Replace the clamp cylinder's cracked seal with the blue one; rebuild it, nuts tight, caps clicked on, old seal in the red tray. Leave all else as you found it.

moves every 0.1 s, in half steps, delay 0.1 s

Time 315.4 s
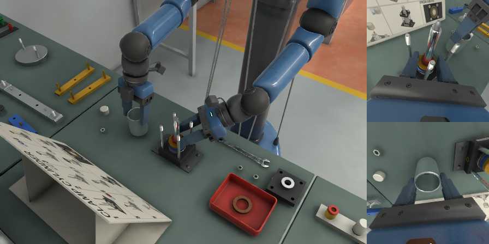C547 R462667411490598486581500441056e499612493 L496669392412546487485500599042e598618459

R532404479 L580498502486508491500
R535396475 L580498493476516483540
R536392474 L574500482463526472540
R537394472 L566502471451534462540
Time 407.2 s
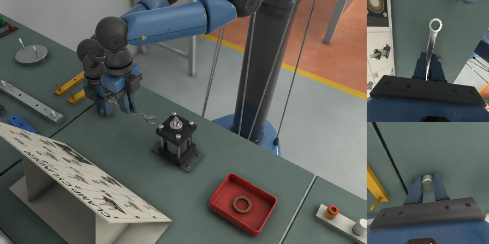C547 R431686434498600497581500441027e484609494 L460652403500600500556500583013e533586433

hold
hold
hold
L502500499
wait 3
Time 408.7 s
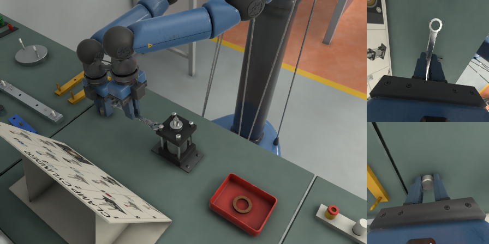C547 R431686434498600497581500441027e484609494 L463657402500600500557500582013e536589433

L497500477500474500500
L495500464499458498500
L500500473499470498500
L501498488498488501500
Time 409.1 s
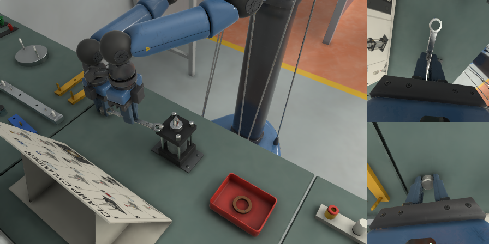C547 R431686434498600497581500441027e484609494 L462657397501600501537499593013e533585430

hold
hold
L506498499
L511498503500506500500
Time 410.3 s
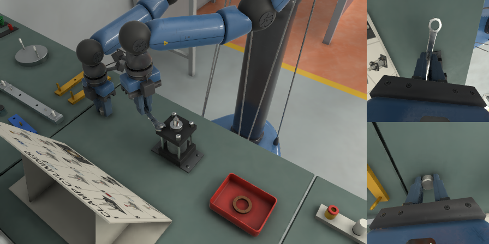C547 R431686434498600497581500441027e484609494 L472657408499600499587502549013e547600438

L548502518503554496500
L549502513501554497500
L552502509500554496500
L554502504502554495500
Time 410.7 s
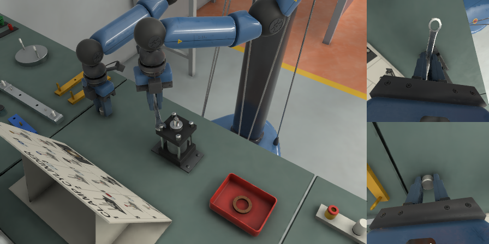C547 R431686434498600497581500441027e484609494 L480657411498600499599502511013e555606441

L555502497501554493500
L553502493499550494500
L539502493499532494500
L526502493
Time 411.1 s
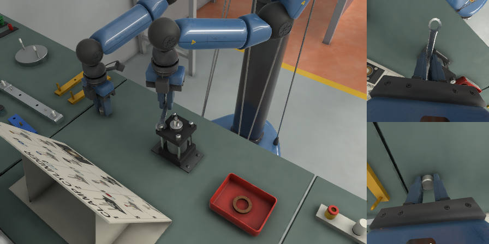C547 R431686434498600497581500441027e484609494 L486657411498600500598502479013e561609443

hold
hold
L504502500500492496500
L492502506500484496500
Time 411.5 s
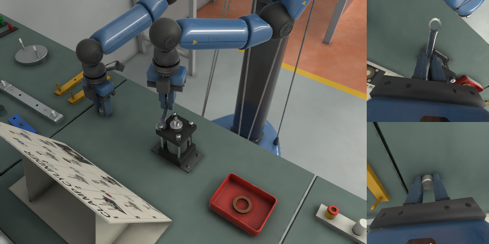C547 R431686434498600497581500441027e484609494 L486657411499600500598501480013e560609442

L490500521
L493496530
L498482526
L496470518500490500500
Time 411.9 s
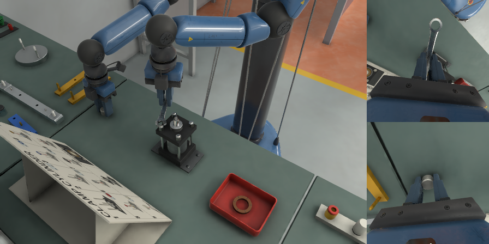C547 R432686434498600497581500441027e485609494 L485655415500600500599500485013e559608444

L481478521500458500500
L467492528500426500500
L462500531500414500500
L465500529500420500500
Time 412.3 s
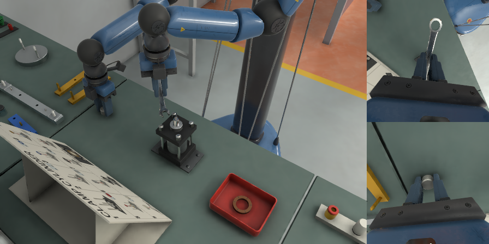C547 R431686434498600497581500441027e484609494 L479653421500600500595500532013e554606445

L481500519500452500500
hold
L500500500501498502500
hold
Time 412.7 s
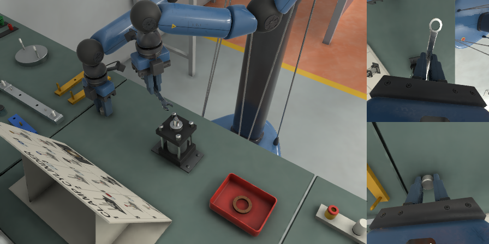C547 R431686434498600497581500441027e484609494 L476653423500600500586500552013e552605446

L502500499
L502508499
L502514499
L502518499
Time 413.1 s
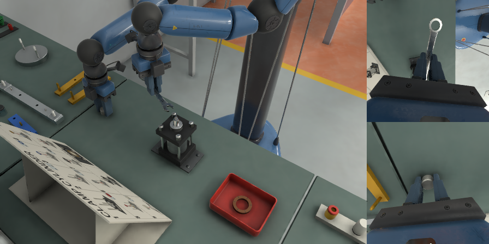C547 R431686434498600497581500441027e484609494 L476655423500600500586500552013e552605446

L503516496
L506510490
L510502488
L510498493
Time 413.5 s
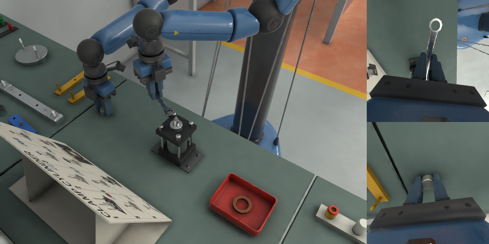C547 R431686434498600497581500441027e484609494 L478657421500600500586500552013e554606445

L512498501500504500500
L526498507497526499500
L540500508497542499500
L530500505499530498500
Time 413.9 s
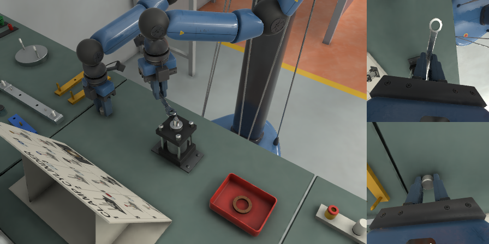C547 R431686434498600497581500441027e484609494 L482657422499600499594501535013e559609447

hold
hold
hold
L504498498
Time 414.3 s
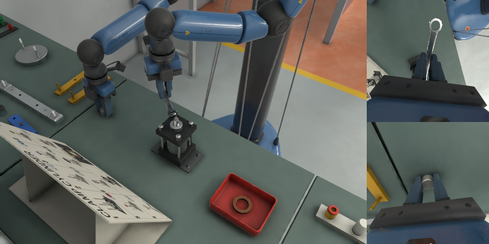C547 R431686434498600497581500441027e484609494 L484657422500600499595500531013e559609447

L508498494502504499500
L522500495500524500500
L535500502500544500500
L542498503500552500500
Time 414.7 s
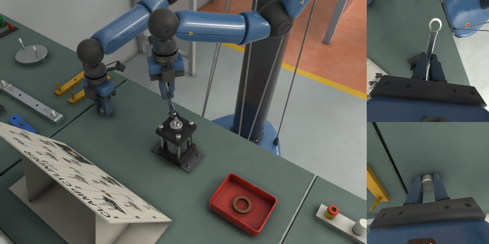C547 R431686434498600497581500441027e484609494 L488657422500600500599500514013e563611447

L545498499499554498500
L545500495499554498500
L545500490499554498500
L545500486498554496500
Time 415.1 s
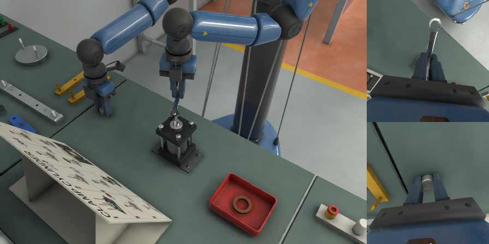C547 R431686434498600497581500441027e484609494 L496657422498600500596501474013e571614449

L544500482498552496500
L544500475498554496500
L543500471498554496500
L539500466498554496500
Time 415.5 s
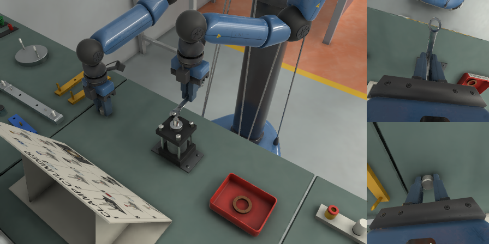C547 R431686434498600497581500441027e484609494 L504657419498600501578502438013e576615450

L536500461496554497500
L533500456496554497500
L529500456496550497500
L518500466496530497500
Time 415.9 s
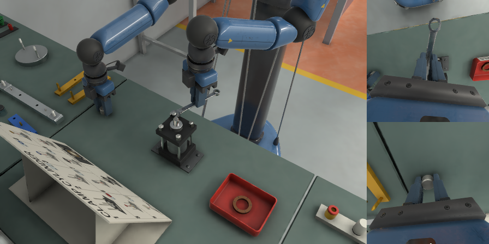C547 R431686435498600497581500441027e484609494 L509657413499600502548502413013e579616449

hold
L509500482
hold
hold
L503500496495492498500
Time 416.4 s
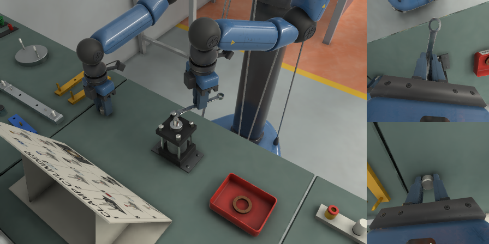C547 R431686435498600497581500441027e484609494 L510657412499600502545502411013e579616448

L501500511495484498500
L511498521
L519494524
L516480519
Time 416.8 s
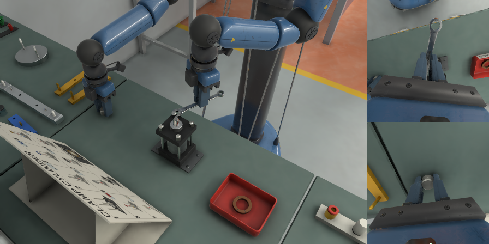C547 R431686434498600497581500441027e484609493 L512657415499600500550500414013e581616451

L507468510500492500500
L492478506502468499500
L480494506502440499500
L474500507500420500500
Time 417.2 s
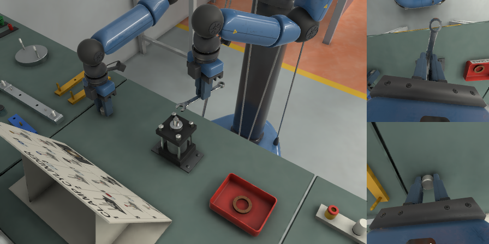C547 R431686434498600497581500441027e484609494 L511653417500600500570500429013e580616450

L471500508500412500500
L473500509500418500500
L480500508501432502500
L489500506501460502500
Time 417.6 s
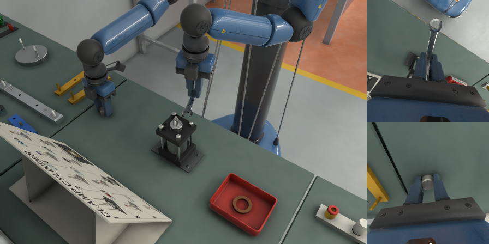C547 R431686434498600497581500441027e484609494 L505653419500600500598500483013e576615450

hold
L500498500500498500500
hold
hold
L500508500
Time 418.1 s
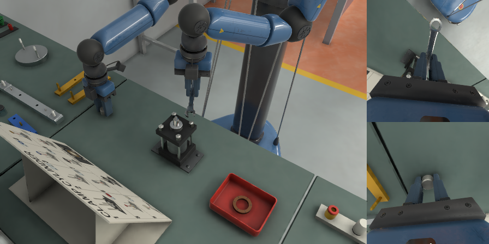C547 R431686434498600497581500441027e484609494 L504653419500600500599500488013e575615449

L499516498
L501518497
L501516497
L500510491498500501500
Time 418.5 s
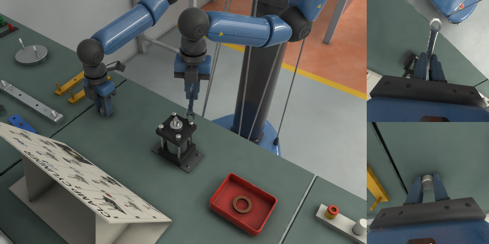C547 R431686434498600497581500441027e484609494 L504656419500600500599500488013e576615450

L501502484
L503498487
L508500494500504500500
L524500490500524500500
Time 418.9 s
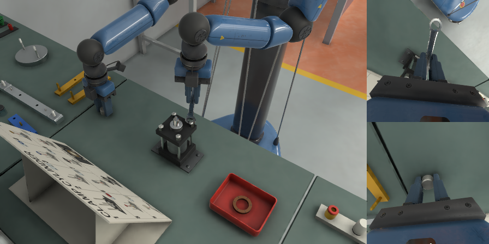C547 R431686434498600497581500441027e484609494 L505657417500600500599500488013e576615449

L536500483500542500500
L528500485499530498500
hold
hold
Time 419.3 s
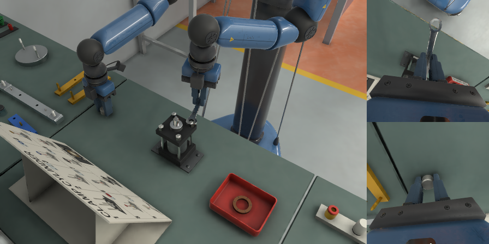C547 R431686434498600497581500441027e484609494 L510657414499600500594501466013e580616450

hold
L500498496
L502498490500502500500
L515498485500524500500
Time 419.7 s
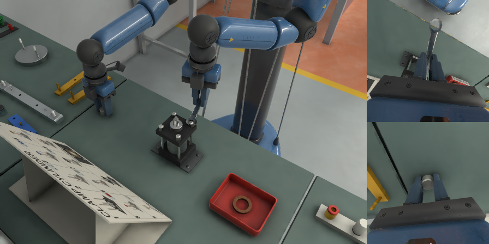C547 R431686434498600497581500441027e484609494 L510657413500600499594500466013e579616449

L531500482500544500500
L535500477499552498500
L535500473499552498500
L534500469499552498500
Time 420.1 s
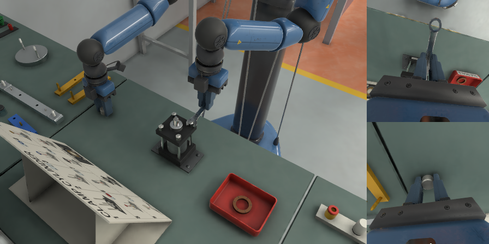C547 R431686434498600497581500441027e484609494 L515657410499600500578501438013e583617450

L531500464499552498500
L527500461496554497500
L524500459496554497500
L519500454496552497500
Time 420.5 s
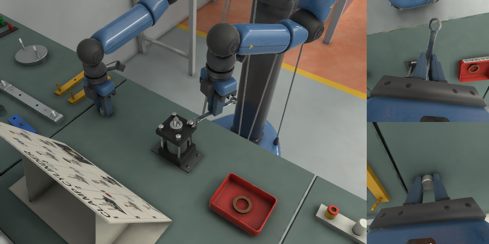C547 R431686435498600497581500441027e484609494 L521657404499600501548501412013e584617449

L515500451496552497500
L509498448496554500500
L506498445496554500500
L501498445496554500500
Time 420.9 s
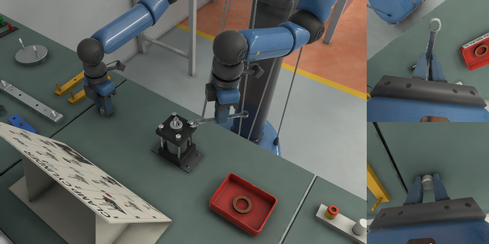C547 R431686435498600497581500441027e484609494 L524657396499600502509502400013e582616445

L495498446496550500500
L495498460494530501500
hold
L496498479494504501500
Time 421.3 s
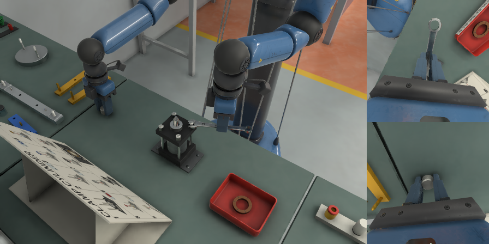C547 R431686435498600497581500441027e484609494 L524657390500600503482502402013e580615442

hold
hold
L502498495494492501500
L508498507494484501500
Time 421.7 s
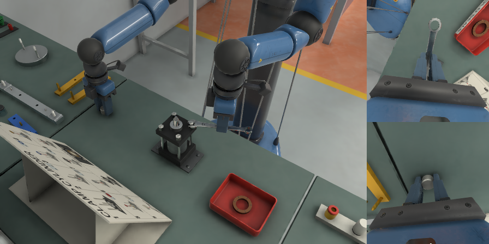C547 R431686435498600497581500441027e484609494 L524657390500600502482502402013e581615443

L522498511497488499500
L531494507
L525480505500496500500
L507468505500490500500
